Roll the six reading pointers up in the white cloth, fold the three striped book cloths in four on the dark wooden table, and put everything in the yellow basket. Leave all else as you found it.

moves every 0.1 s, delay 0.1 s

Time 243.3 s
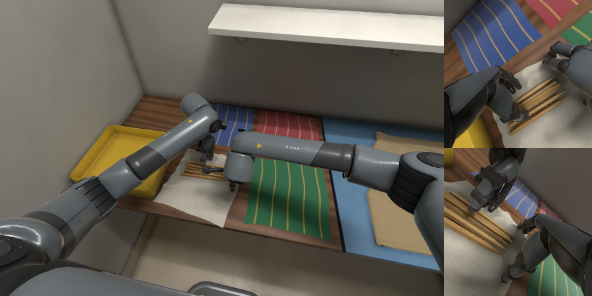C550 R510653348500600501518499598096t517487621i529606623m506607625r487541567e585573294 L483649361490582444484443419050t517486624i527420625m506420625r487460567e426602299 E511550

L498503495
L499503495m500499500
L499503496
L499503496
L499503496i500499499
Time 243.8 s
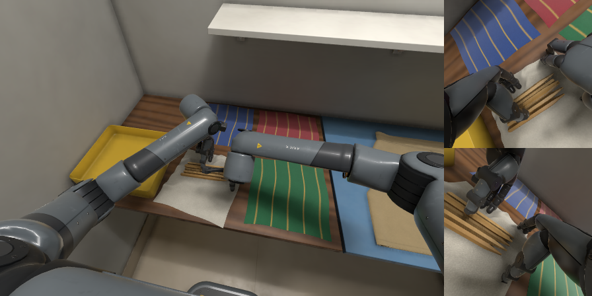C550 R510653348500600501518499598096t517487621i529606623m506607625r487541567e585573294 L482649359490582444484443419051t517486624i527419625m506419625r487460567e425603297 E511550

L499503496m500500501
L498502496
L499502497
hold
L500502499i500501501m500499500
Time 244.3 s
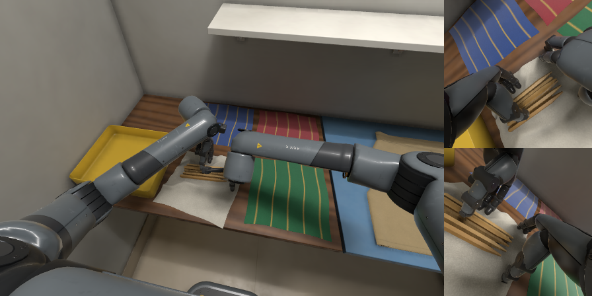C550 R510653348500600501518499598096t517487621i529606623m506607625r487541567e585573294 L482649357490582444485443419050t517486624i527419624m506420625r487460567e424603296 E511550

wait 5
Lm500499500
hold
hold
hold
R501503502 L500502502
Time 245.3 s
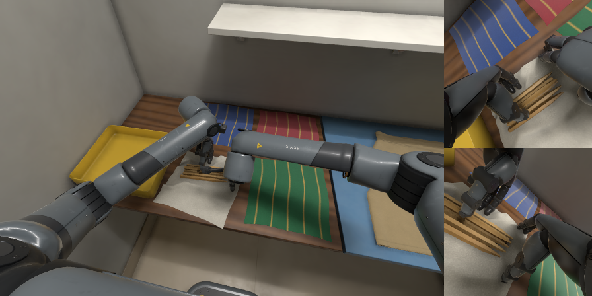C550 R510653348500600501518499598096t517487621i529606623m506607625r487541567e585573294 L482649357490582444485443419050t517486624i527420625m506420625r487460567e424603296 E511550

R501503504 L500502504
R501503506 L501502505
R501503506 L501502506m500499500
R502503506 L501502506
R502503506 L501501505
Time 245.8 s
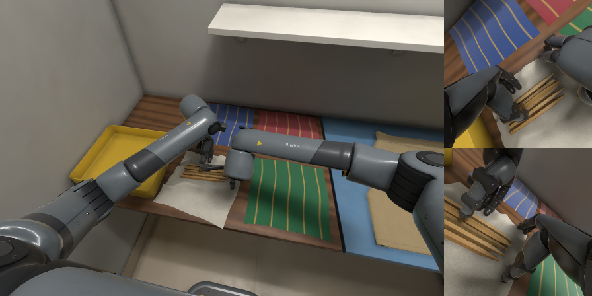C550 R510653351500600501518499598096t517487621i529606623m506606625r487541567e584573294 L482649359490582444485443420049t517486624i526422625m506421624r487460567e425603297 E511550

R502503506m500501500 L502501505i500497499
R502503506 L502502506
R502503506 L501502506m500498501
R501503506 L501501505m500497501
R501503506m500501500 L501501505i500497501
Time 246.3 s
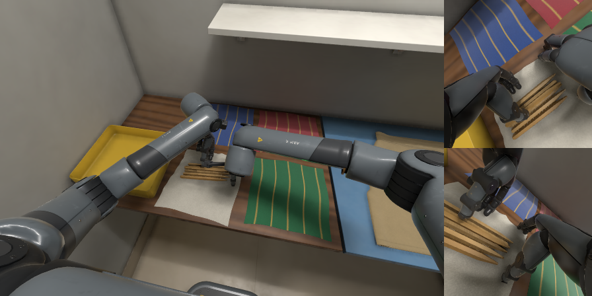C550 R510653353500600500518500598096t517487621i529606623m506606625r487541567e584572295 L483649362490582443485443420049t517486624i527421624m506422624r487460567e427602299 E511550

R501503506 L501502506
R502503506 L501502506m500496501
R502503506m500501500 L501502506
R501503506 L501502506m500496500
R501503506m500501500 L501502506m500496500
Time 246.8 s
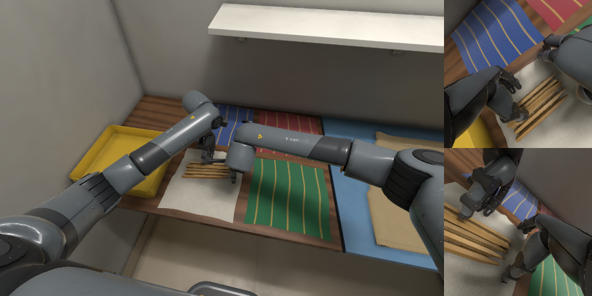C550 R511653356500600500518500598096t517487621i529606623m506607624r487541567e583572295 L483649365490582444485443420049t517486624i527421625m506421625r487460567e428601301 E511550

R501503506 L501502506
R501503506 L501502505m500496501
R502503506 L501502505i500496501
R502503506 L501502505i500496500
L501503504
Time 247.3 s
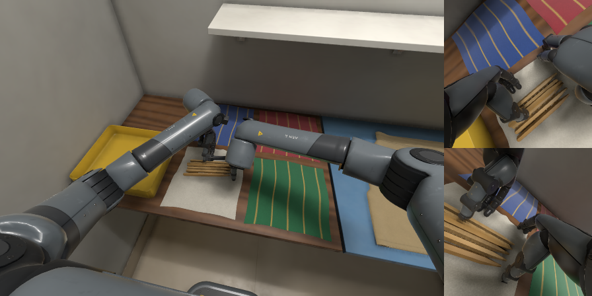C550 R511653359500600500518500598096t517487621i529606623m506608624r487541567e582572296 L484649367490582444485443419050t517486624i526421625m506420625r487460567e430600302 E511550

hold
hold
Rm500500501
hold
Lm500495501
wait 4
Rm500499500 Li500496501
hold
Lm500495500
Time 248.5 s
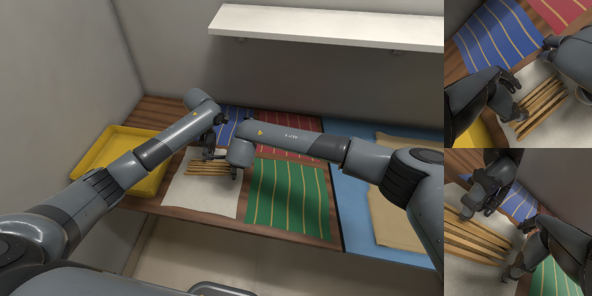C550 R511653360500600501518499598096t517487621i529606623m506607625r487541567e582572296 L484649368490582444485443419049t517486624i527420625m506420625r487460567e431599303 E511550

Lm500495500
Li501495500
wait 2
Li501494499
Lm500496501
hold
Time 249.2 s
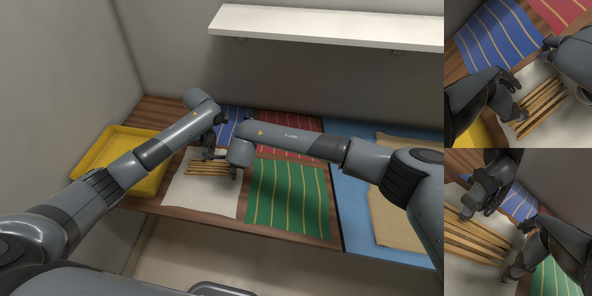C550 R511653360500600500518500598096t517487621i529606623m506607624r487541567e582572296 L484649368490582444485443419050t517486624i527420625m506419624r487460567e431599303 E511550

hold
Rm500499501
Li500496500
Li500497501
Lm500497501
hold
Lm500497501
L500503500
Lm500497501
Li500497500
hold
hold
hold
hold
Lm500498500
hold
Li500498500
hold
hold
hold
hold
hold
Rm500499500
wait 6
Rm500500501
Lm500498501
hold
hold
hold
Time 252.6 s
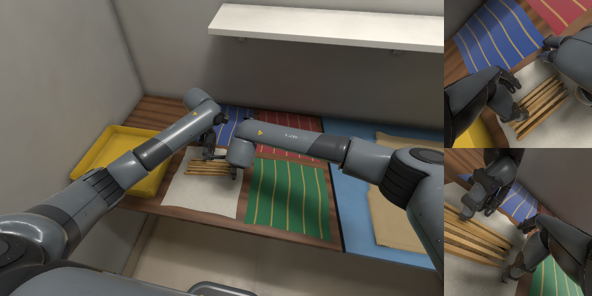C550 R511653360500600501518499598096t517487621i529606623m506607625r487541567e582572296 L484649368490582444485443419050t517486624i527420625m506420625r487460567e431599303 E511550

hold
hold
Li500498500m500498500
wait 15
Rm500499500 Li500499501
hold
hold
Li500498500
hold
Li500497500
hold
Rm500500501 Lm500498501
Li500497500
hold
hold
hold
hold
hold
Li500497499m500498500
hold
hold
hold
hold
Li500498501
hold
hold
Rm500499500
hold
Rm500500499 L499502500
R501502501m500500501 L499499500
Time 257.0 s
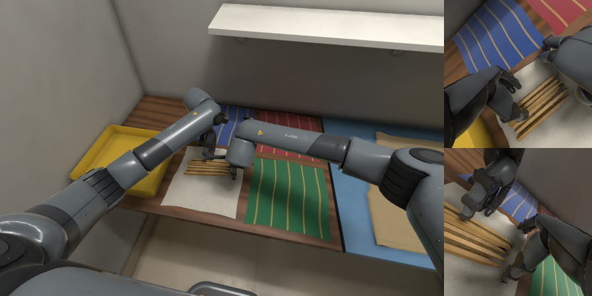C550 R511653360500600501518499598096t517487621i529606623m506607624r487541567e582572296 L484649368490582444485443419050t517486624i527420625m506420624r487460567e431599303 E511550

R501501501m500500501 L498496501i500498500
R500499501m500500501 L497493502
R500498500 L497492503501500500500i500501500m500501500
R501497500 L496495502504501499500i500502500
R501495500 L494498502506501499500m500502500
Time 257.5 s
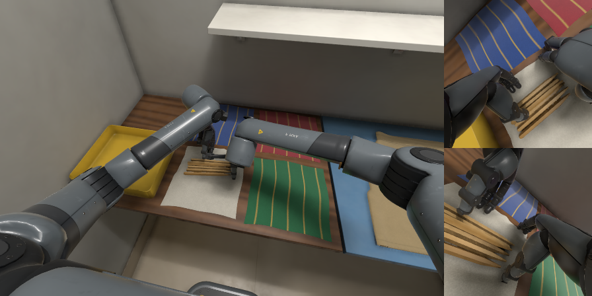C550 R511652359500600500518500598096t517487621i529606623m506607625r487541567e582572295 L483647368490582444485443419052t517486624i527418625m506418625r487460567e430599303 E511550

R500495500 L492499502507501499500
R499496501 L491499503508501498500
R500497502 L490500503509501498500
R501497503 L489500503509501498500
R501498504 L489500503508501498500
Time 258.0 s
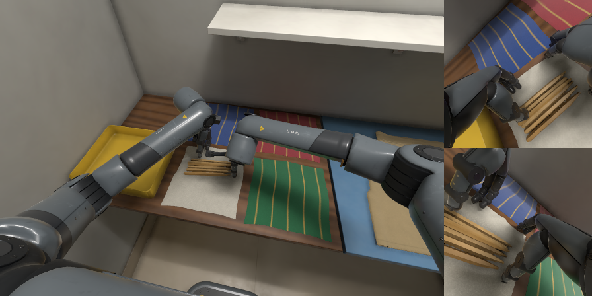C550 R511650360500600499518501598096t517487621i529606623m506607625r487541567e582571295 L479646370491589456481455413050t517486624i527420625m506420625r487460567e423601298 E511550

R501498505t500512502i499491501m500495500 L489500503508501498500t500496500i500504500m500504500
R501499505t500518502i499485501m500489500 L489500502508501498500t500494499i500503499m500503499
R501500505t500518502i499485501m500489500 L488500502509501498500t500499500i500501500m500502500
R501500505501499500500t500514500i499488500m500489500 L488500502509501498500t500496500i500502500m500503500
R502500505t500513500i499487500m500488500 L488500502508501498500t501488499i499507500m500507499r500500498
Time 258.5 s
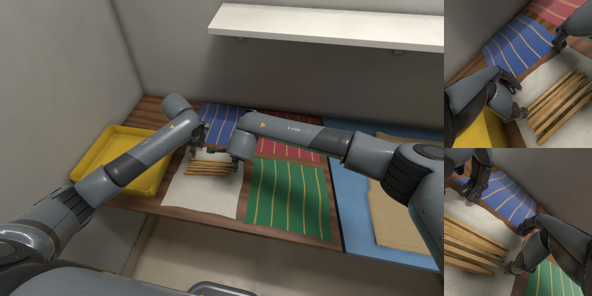C550 R512649362500600499518501598076t517502624i528592625m506598625r487541567e581570296 L473646372493596471478471407043t517482623i526423624m506423624r487460567e415602291 E511550

R502501505501499500500t500509500i499488500m500488500 L489500501508501498500t500498500i500501500m500501500r500501500
R502501505t500508500i499494500m500488500 L490501501509501498500t500503500i500499500r500500501
R501500504501499500500i500495500m500489500 L490501501509501498500i500497500r500500501
R501500503t500505500i500498500m500499500 L489502501508501498500e487499486
R501501502t500499500m500499500 L489504501508501498500m500499500
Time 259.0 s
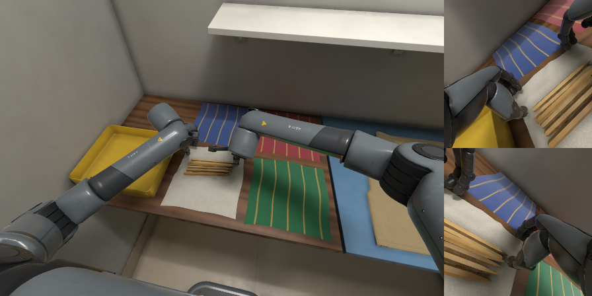C550 R512650365500600501516499599047t517516624i526579625m506580625r487541567e581570296 L467647373497599487475487404040t517481624i526424625m506425625r487460567e409604283 E511550

R501503502t500502500i500498500m500497499 L491505500508502498500
R501504502t501511498i499493499m500490498r500500498 L493506500508502498500
R500504501t500501500i500499500m500497500r500499500 L496507500506501498500
R500504501t500498500r500500501 L499509499
R500503501r500500501 L500509500
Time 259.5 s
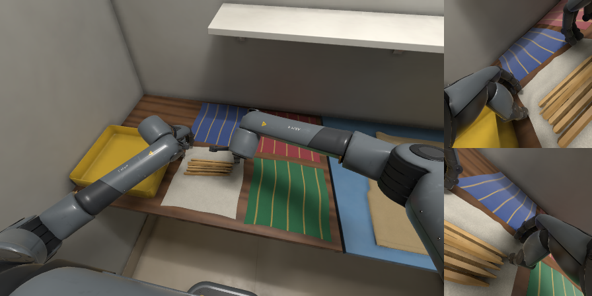C550 R513651366500600501516499599033t517524623i526573624m506573624r487540566e581571296 L463650374500600501471501404042t517482624i526424625m506424625r487460567e404604276 E511550

R500502500 L500508500
R500501500 L500506500
hold
R500500500
hold
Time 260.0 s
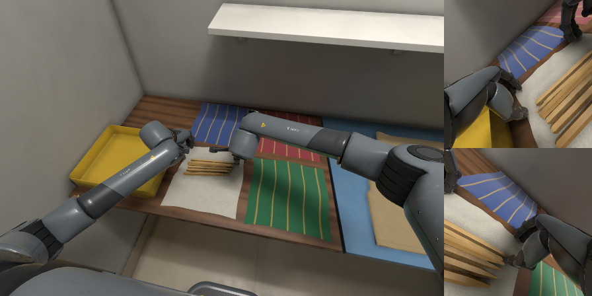C550 R513652367500600501516499599041t517518623i526576625m506576625r487540567e580571296 L463653374500600501471501404042t517482624i526424625m506424625r487460567e405605275 E511550

hold
hold
hold
L500499499
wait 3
R501500499500499499500 L501500499
R502500498 L502500499
